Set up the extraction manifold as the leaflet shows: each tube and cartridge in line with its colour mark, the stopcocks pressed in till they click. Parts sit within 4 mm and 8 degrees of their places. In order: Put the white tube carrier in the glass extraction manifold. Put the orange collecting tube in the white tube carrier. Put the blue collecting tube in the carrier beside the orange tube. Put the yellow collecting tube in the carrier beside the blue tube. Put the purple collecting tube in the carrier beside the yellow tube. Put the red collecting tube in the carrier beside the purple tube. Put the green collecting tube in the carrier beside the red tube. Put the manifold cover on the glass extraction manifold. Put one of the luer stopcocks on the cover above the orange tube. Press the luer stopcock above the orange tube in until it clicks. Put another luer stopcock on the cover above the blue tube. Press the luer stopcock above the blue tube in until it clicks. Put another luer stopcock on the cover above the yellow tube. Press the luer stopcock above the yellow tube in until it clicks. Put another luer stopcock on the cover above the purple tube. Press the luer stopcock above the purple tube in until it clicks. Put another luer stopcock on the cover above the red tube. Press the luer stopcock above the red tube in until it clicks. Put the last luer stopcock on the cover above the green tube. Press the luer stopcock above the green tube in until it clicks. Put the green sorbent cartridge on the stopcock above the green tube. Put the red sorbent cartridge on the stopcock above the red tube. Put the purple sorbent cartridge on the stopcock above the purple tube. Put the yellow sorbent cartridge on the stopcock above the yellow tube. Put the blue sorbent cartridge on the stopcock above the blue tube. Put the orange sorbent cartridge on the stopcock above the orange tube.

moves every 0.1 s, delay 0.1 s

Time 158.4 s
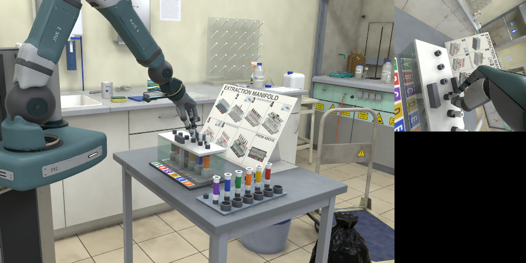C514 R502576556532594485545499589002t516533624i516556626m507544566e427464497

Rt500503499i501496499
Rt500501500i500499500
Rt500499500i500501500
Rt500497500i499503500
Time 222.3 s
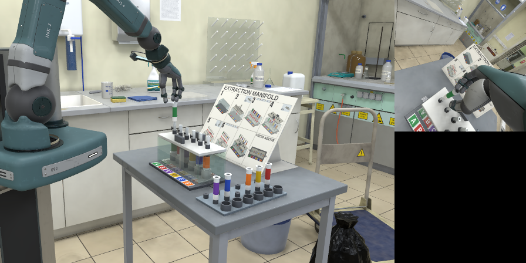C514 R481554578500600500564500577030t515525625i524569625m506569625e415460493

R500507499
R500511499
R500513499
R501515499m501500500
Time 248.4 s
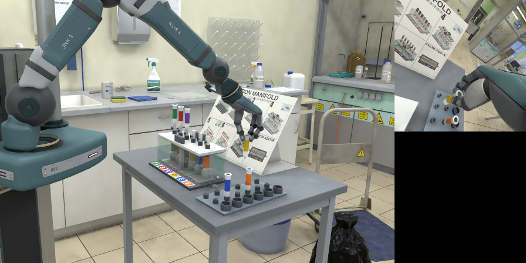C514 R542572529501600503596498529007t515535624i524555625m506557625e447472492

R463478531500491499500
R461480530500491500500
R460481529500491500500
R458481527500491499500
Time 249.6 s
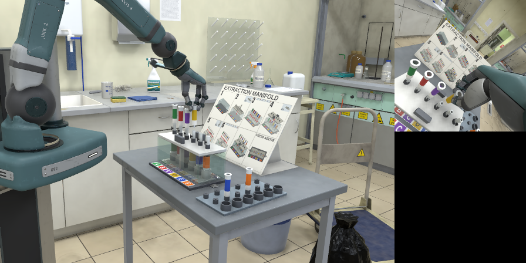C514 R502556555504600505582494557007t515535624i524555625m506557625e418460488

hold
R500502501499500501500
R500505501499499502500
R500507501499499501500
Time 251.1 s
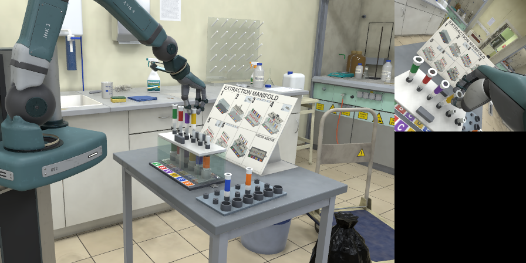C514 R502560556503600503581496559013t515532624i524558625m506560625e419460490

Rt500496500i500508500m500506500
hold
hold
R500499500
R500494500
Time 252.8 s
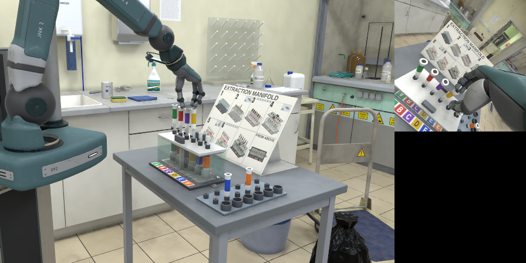C514 R497554552500600500580500560030t515525624i524569625m506569625e414459486

R500511499
R500513499
R501514499
R501511499
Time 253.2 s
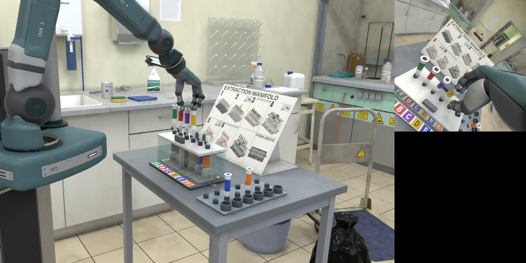C514 R498556552501600500580499560029t515525624i524568625m506568625e415459487

Ri499502501m500502501
Rm500503501
R499510498499500502500
R499510498
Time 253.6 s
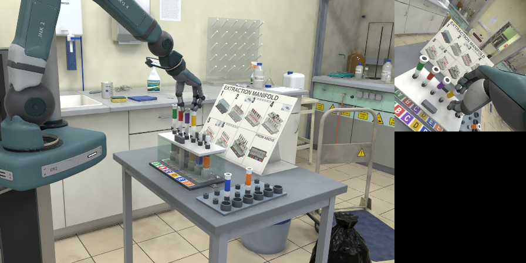C514 R498557553502600501580498559028t515525624i523567624m506567624e416459487

Ri500503502m500503502
hold
R500507498i501503502m501503502
R499503497i501504501
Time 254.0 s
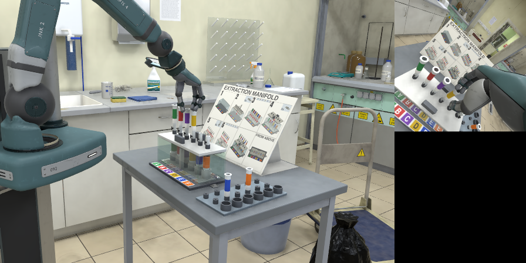C514 R498557553502600502581497559029t515525624i523568625m506568625e415459487

R500499497
R500494498
R504491496499502501500i500501500
R510492490500504501500i500498499m499499499
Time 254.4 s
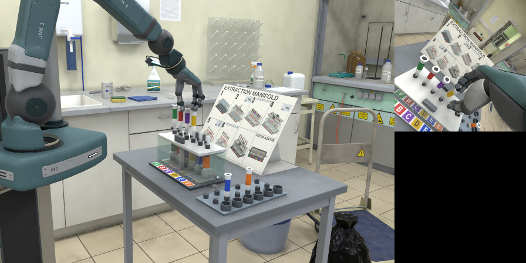C514 R498556552500600500581500559031t515525624i524571626m507571626e415459486

R518500480500507500500m499498499
R525511471500509500500
R528520465500511500500
R528524463501512500500
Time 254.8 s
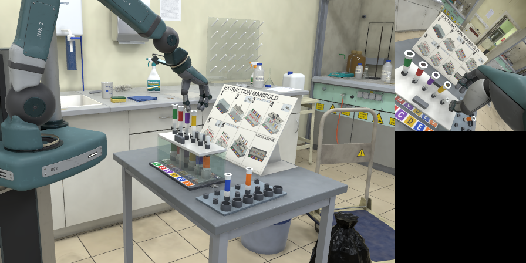C514 R504556545500600500585500552030t515525624i524569625m506569626e416459486

R527525461501512500500
R525525460500511500500
R524526459500511500500
R522527458500511500500
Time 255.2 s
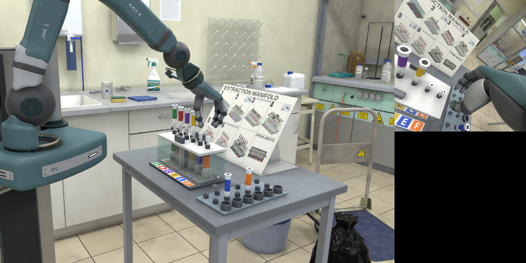C514 R515566530499600502593500537030t515525624i524569625m506569626e424461487

R521527457500511500500
R519527457500511500500
R517528459501511499500
R514529461500510499500
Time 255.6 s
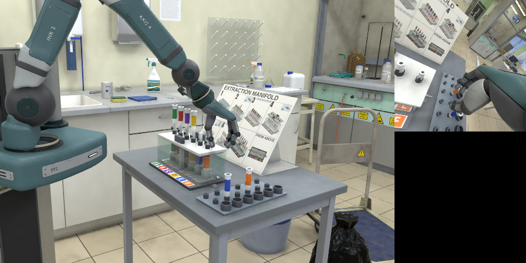C514 R523577513499600503598501522030t515525624i524569625m506569626e434464485

R510526468500507500500
R506521479500505500500
R503513488
R501506494
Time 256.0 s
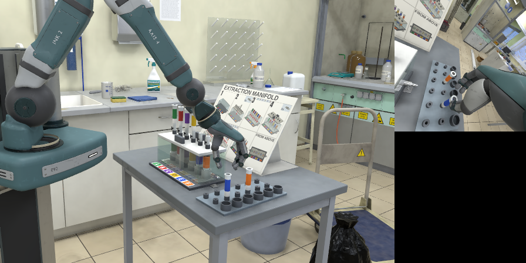C514 R528588501499600504599500511030t515525624i524569625m506569626e443468483

hold
hold
R500501500i500499500m500498500
R500506500t500504500i500495500m500494500
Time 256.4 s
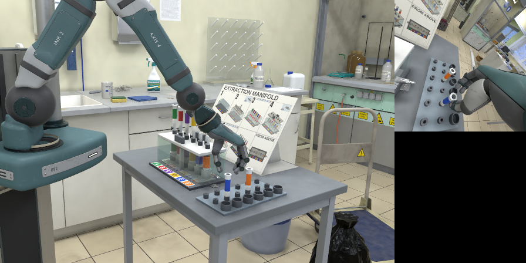C514 R528589500500600503600500510030t515525624i524569625m506569626e444469483

R500511500
R500513500t500504500i500495500m500494500
R500512500t500504500i500495500m500494500
R499507500t500504500i500495500m500494500
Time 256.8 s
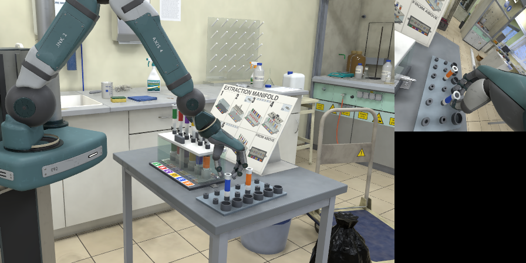C514 R528594500499600503600500510020t515529624i524564625m506562626e447471484

R499503500i500495500m500494499
Rt500504500i500495500m500494499
Rt500504500i500495500m500495500
Rt500499500i500495500m501500500
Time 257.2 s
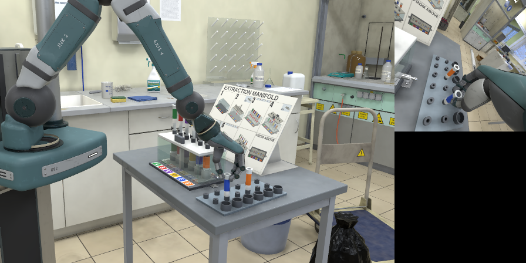C514 R528595500499600503600500510010t515532624i524558626m506556625e448471484

R500498500t500503499i499498499m500499499
R500491500t501509497i499497498m500497497
R500481501t501514496i498496498m499494497
R499469505500499500500t501511497i499496498m500496498
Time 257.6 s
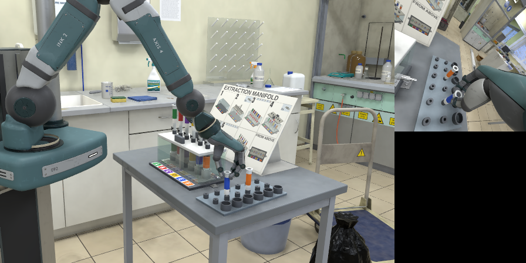C514 R528593500500600503600500510008t516533624i524557625m506555625e447471484

R497461512500497499500t500509498
R494458521500494499500
R491459530500492499500
R489462536500491499500t500509497i499495499m499495498
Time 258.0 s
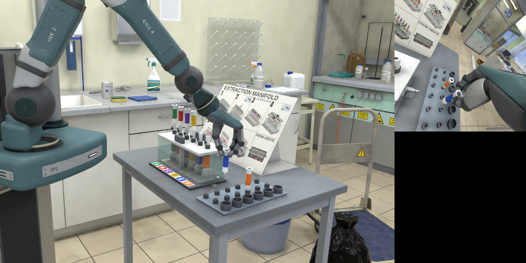C514 R526577506501600503599499516008t516534624i524557625m507555625e436465483

R487465540500490499500t501511497m499494498
R485469543500489499500t501512496i499493498m499494497
R483471544500489499500t501512496i498493497m500493497
R480473545500489499500t501513496i498492497m500492497
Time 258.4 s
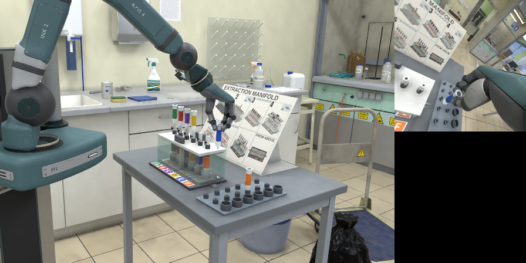C514 R521563522502600503595497530007t516535624i524557625m506555625e426461485

R477476545501488499500m500493497
R475482544501488498500
R475489541501489498500
R481502530501492499500
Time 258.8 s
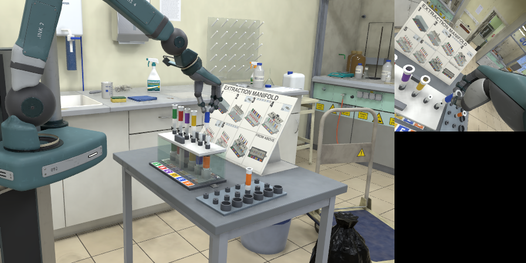C514 R512554540504600503589495546006t516534624i524557625m506555625e418459485

R488511518500495500500
R495511509
hold
R498501501501500500500
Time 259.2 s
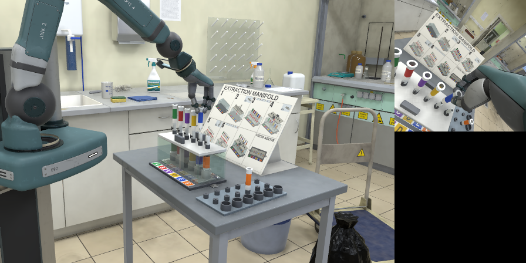C514 R508557546504600504586494551006t516534624i524557625m506555625e418460487

hold
hold
R501500501498497499500
R502500501496495498500
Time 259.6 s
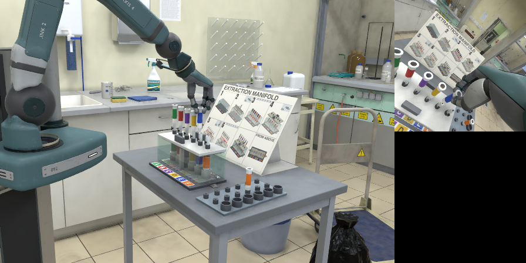C514 R507557546505600504586494551006t516534624i524557625m506555625e418460487

R501502500496495498500
R500504500497496499500
R500506500
R500507500499499500500
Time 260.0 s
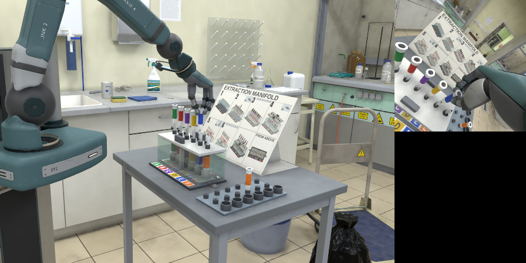C514 R508558546507600499582495557006t516534624i524557625m506555625e419460488

R500505500t499513496m499493496
hold
hold
hold
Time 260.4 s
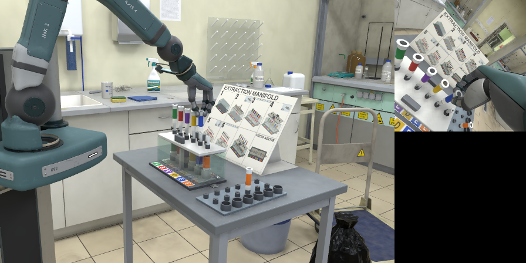C514 R508559547507600499582495558006t515534624i524556625m506554625e420460488

Rt500507498i499497499m500496498
Rt501500500i500501500m501500500
Rt500498500i500502500m500502500
Rt500496500i500504500m500504500
